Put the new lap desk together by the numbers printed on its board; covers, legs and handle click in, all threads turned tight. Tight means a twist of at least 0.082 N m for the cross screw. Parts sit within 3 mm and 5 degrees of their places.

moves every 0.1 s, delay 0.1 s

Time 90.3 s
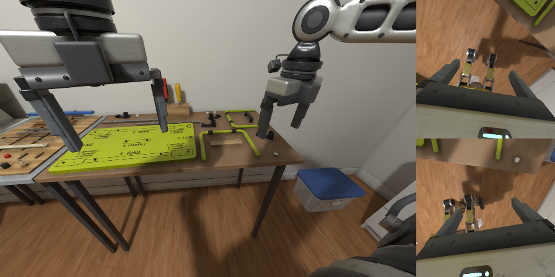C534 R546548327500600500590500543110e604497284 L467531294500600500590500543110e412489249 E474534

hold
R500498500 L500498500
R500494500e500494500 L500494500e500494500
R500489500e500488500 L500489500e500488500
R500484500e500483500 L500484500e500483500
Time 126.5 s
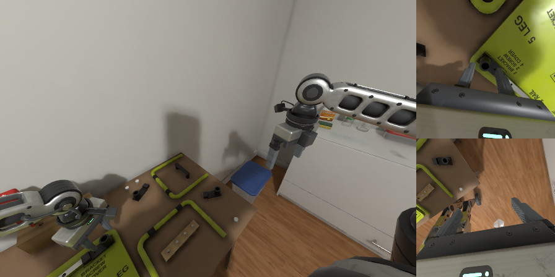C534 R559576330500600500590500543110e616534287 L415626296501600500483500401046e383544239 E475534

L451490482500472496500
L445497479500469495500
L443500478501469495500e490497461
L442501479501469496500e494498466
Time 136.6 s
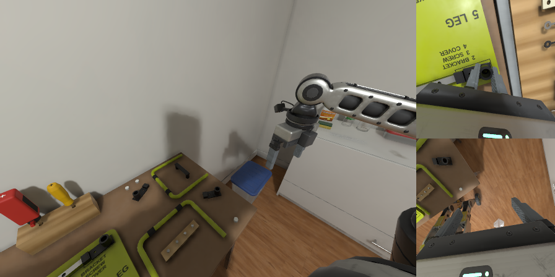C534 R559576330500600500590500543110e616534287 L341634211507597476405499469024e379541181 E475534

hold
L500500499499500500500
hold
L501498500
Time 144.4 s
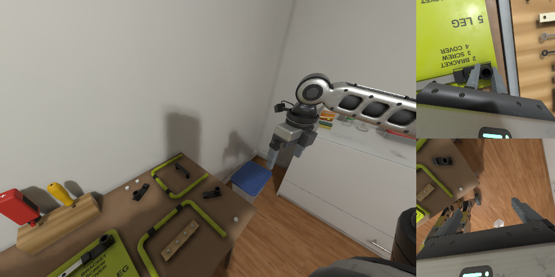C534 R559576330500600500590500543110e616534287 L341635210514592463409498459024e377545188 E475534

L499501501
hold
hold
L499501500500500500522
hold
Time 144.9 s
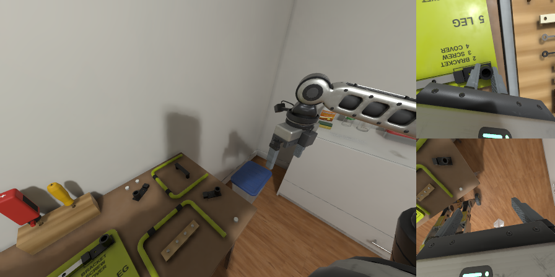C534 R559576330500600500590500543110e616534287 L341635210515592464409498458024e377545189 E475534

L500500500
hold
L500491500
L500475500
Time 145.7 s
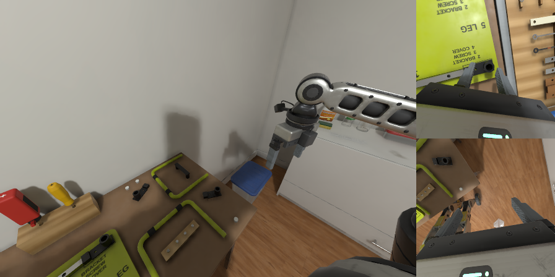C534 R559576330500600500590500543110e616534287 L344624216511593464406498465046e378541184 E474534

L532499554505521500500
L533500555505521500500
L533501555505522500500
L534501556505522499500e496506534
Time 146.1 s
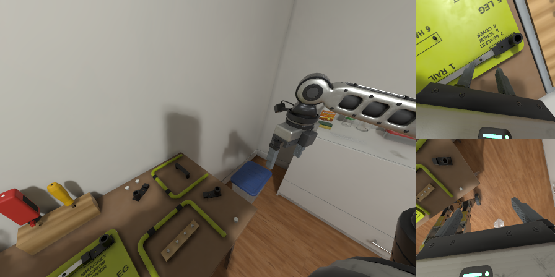C534 R559576330500600500590500543110e616534287 L357622238499595469400498495046e376543191 E474534

L534501556505521499500e497504539
L534501556505521499500e500507540
L534501555505521498500
L534502555504521497500
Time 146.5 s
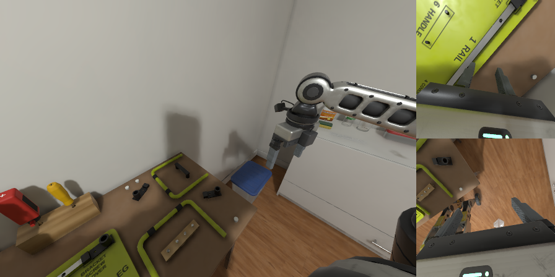C534 R559576330500600500590500543110e616533287 L374622266491597479405498532046e376547211 E474534

L534502556504521497500
L534500556505521497500
L535500555504521497500
L535501555504521497500
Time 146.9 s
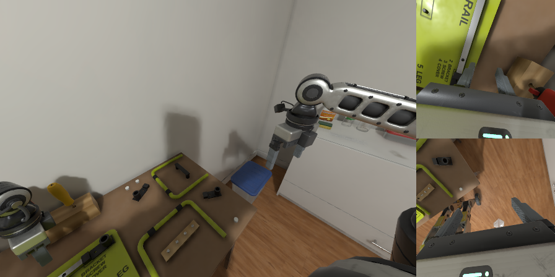C534 R559577330500600500590500543110e616534287 L387623287490599487418499557046e379550226 E475534

L535501556504522496500
L535501556503522496500
L536500555503521496500
L536500555503521496500
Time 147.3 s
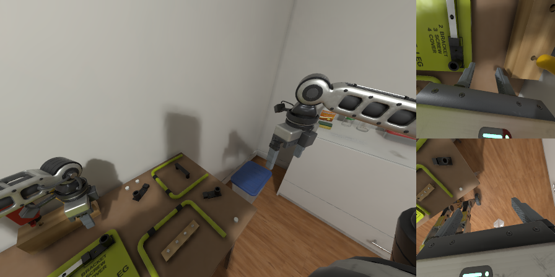C534 R559576330500600500590500543110e616534287 L405623315493600495444500583046e394553251 E475534

L534501552503520496500
L530503548502519496500
L524507539502516497500
L516512524501510498500
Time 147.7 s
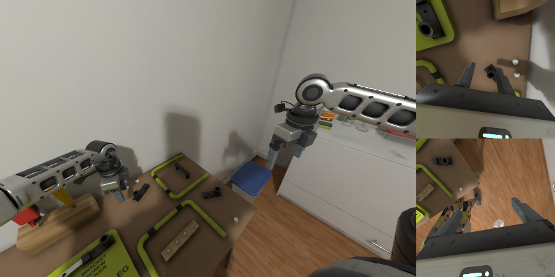C534 R559576330500600500590500543110e616534287 L417624334498600499468500595046e409554265 E474534

L507514510501506499500
L501509504
L499503501
hold
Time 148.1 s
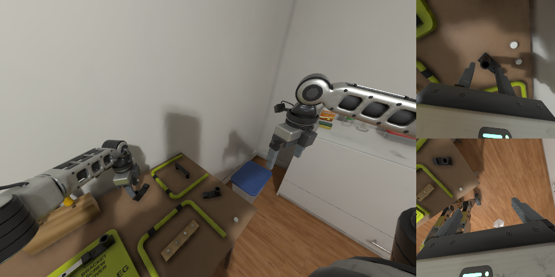C534 R559576330500600500590500543110e616534287 L422628341500600500478500598046e421556271 E475534

hold
hold
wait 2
Le502507499
Le503511499
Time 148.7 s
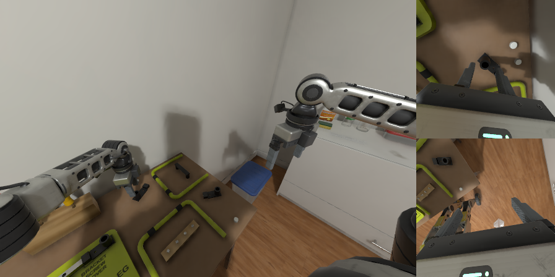C534 R559576330500600500590500543110e616534287 L422628341500600501478499598046e421556271 E474534

Le503511498
Le504510499
Le505509500
Le506509499
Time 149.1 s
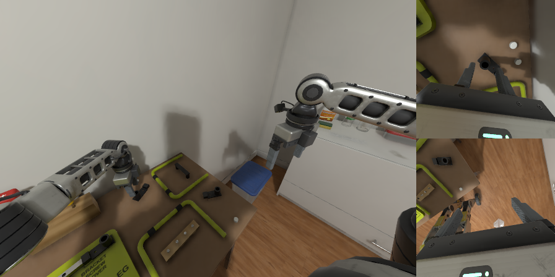C534 R559576330500600500590500543110e616534287 L422628341500600500478500598046e423562270 E475534

Le506509499
Le507509500
Le508508501
Le508507500
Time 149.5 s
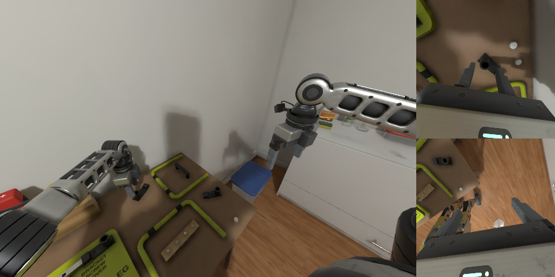C534 R559576330500600500590500543110e616534287 L422628341500600500478500598046e426565269 E474534

Le508506500
Le509506501
Le509505501
L500503500e510503502
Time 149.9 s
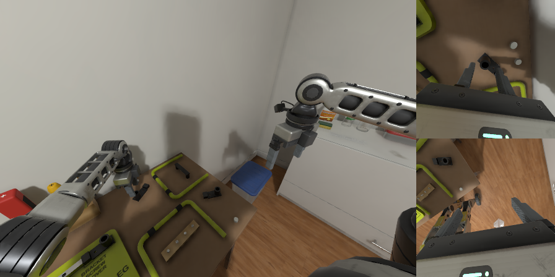C534 R559576330500600500590500543110e616534287 L422628341500600501478499598046e429567269 E475534

L500513500e509500504
L500522500499500500500
L499522500
L501518500e510478511
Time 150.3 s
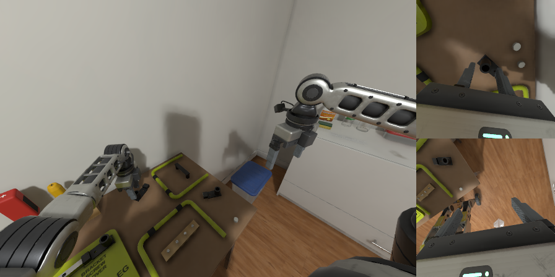C534 R559576330500600500590500543110e616534287 L422635341500600499478501598046e434564272 E475534

L500513498e510477509
L499506498
hold
hold
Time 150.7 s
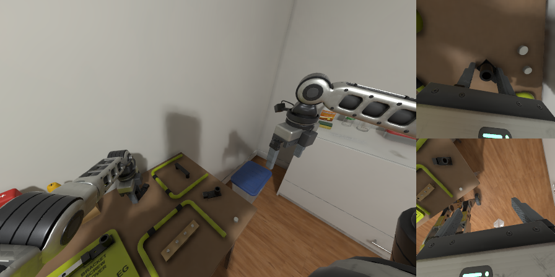C534 R559576330500600500590500543110e616534287 L422639340500600500478500598046e436558275 E474534

L500500500500500500460
L500500500500500500460
L500500500500500500460
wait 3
L500500500500500500471
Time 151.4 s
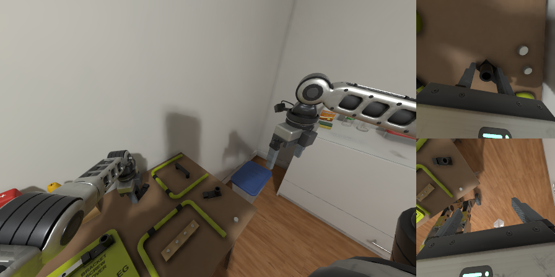C534 R559576330500600500590500543110e616534287 L422639340500600500478500598029e436558275 E475534

hold
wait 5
L500495502e493516493
L500489502e487528485
L500486499e488524486
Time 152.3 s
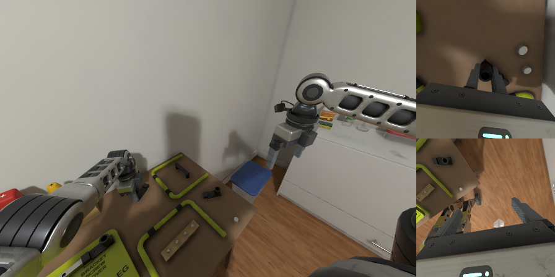C534 R559576330500600500590500543110e616534287 L422638341500600500478500598025e435561274 E474534

L500482494e486523485
L502478489e482524482
L504476484e479520480
L505472478e474516478
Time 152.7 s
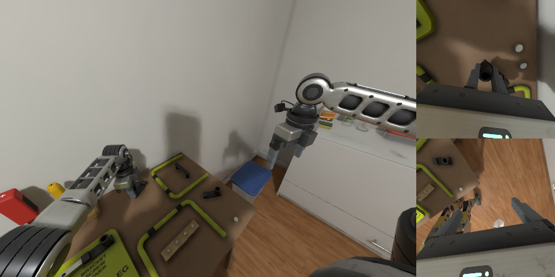C534 R559576330500600500590500543110e616533287 L422629337500600500478500598025e426574264 E474534

L506470471e469513476
L508472464e465508474
L509475461e465503473
L506485471e477500482
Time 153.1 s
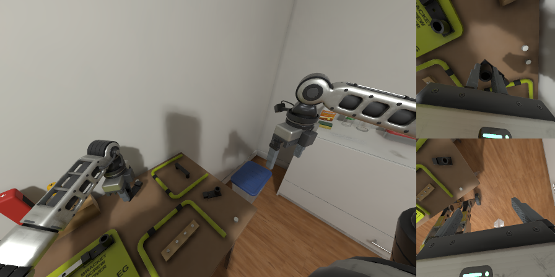C534 R559576330500600500590500543110e616534287 L425618326499600500478500598025e415578256 E474534

hold
L501499500
hold
hold
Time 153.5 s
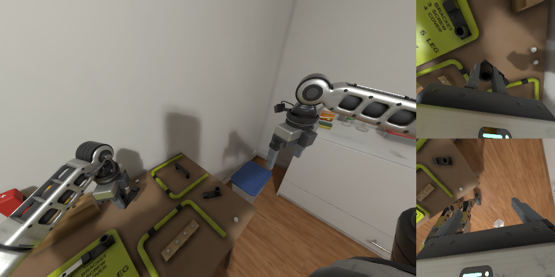C534 R559576330500600500590500543110e616534286 L426615319500600499478501598025e409578251 E474534

hold
B499500503
B495500516
B489500533
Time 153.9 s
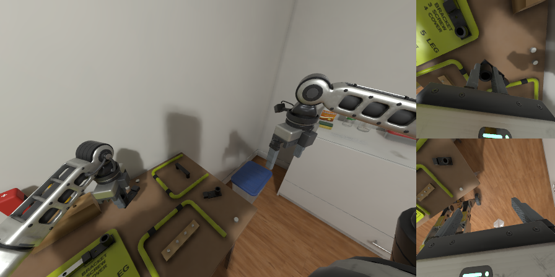C534 R559577330500600500590500543110e616534286 L426615319500600499478501598025e409578251 E474534

R499499499 L499499498 B485499547
L499499498 B484499550
R499500501 B486500543
B491500528
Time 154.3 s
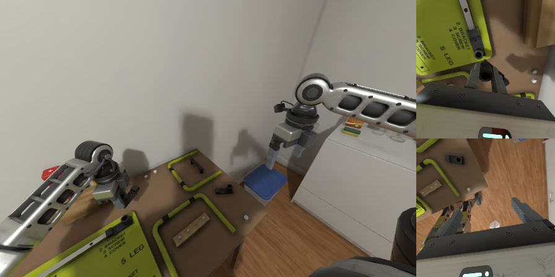C534 R559576330500600500590500543110e617534286 L426614319500600500478500598025e409578254 E475534

R500500500
R502501500 L501501501
hold
hold
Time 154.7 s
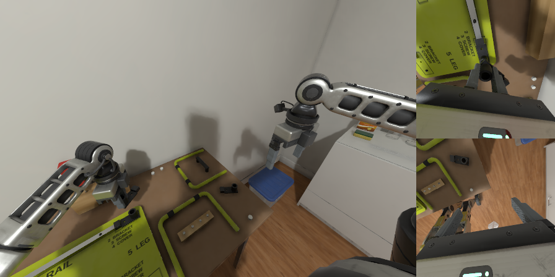C534 R559577330500600500590500543110e616534287 L426615319500600500478500598025e409578251 E474534

hold
hold
L495501489500502500500e489500490
L489502477500504500500e477499479
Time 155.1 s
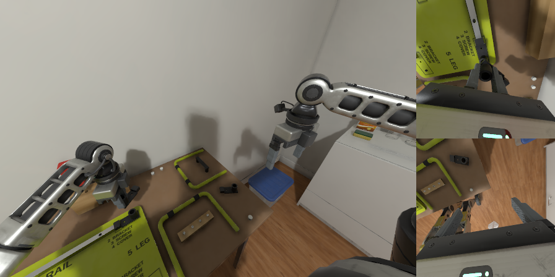C534 R559577330500600500590500543110e616534286 L426615318500600500479500598025e409578251 E475534

L482504463500505500500e466495467
L478505454500507500500e460489457
L476506447499508499500e462490449
L475506444499508499500
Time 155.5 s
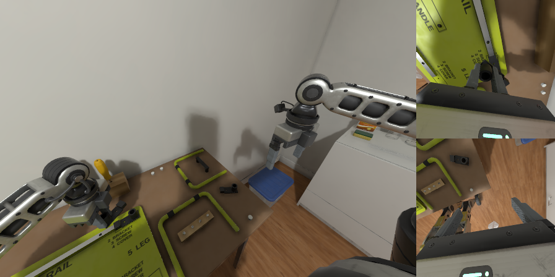C534 R559577330500600500590500543110e616534287 L416617298499600500489500599025e392575232 E475534

L475506444499508499500
L474505444499509500500
L474506444499509500500
L474506444500508500500
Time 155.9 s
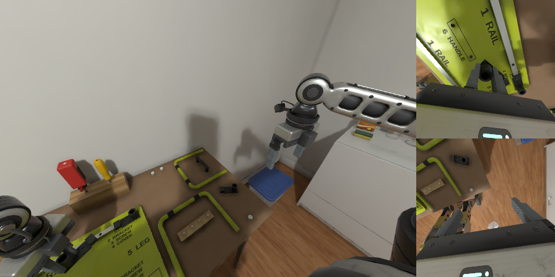C534 R559576330500600500590500543110e616534287 L405619273500600500502500600025e382568205 E474534

L474505444500508500500
L473505445499508500500
L473506445499509500500
L474505444500509500500
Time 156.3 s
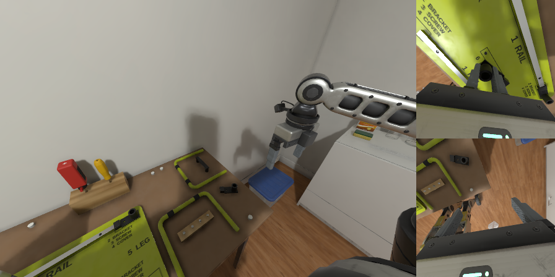C534 R559576330500600500590500543110e616534287 L395621252500600499513501599025e379554186 E474534

L474505444500508500500
L473505445500508500500
L473505445500508500500
L473505445500508500500
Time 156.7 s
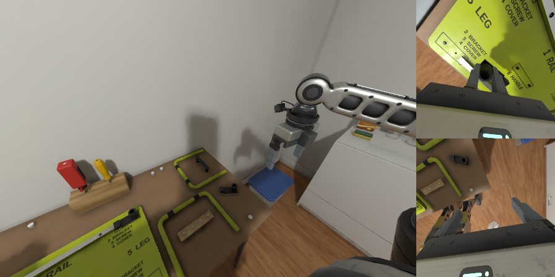C534 R559576330500600500590500543110e616534287 L384624227500600500526500597025e382526173 E474534

L475507449500508500500
L478510455500508500500
L486515471499506501500
L493516487499505501500
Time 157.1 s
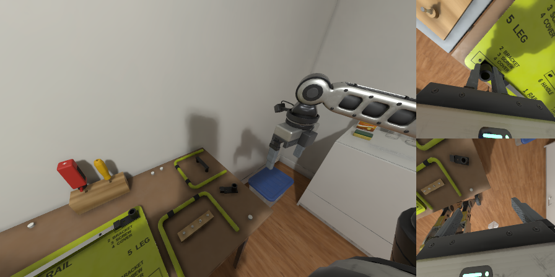C534 R559576330500600500590500543110e616534287 L374628206500600500537500593025e387512171 E474534

L498511496
hold
hold
hold
L500500501
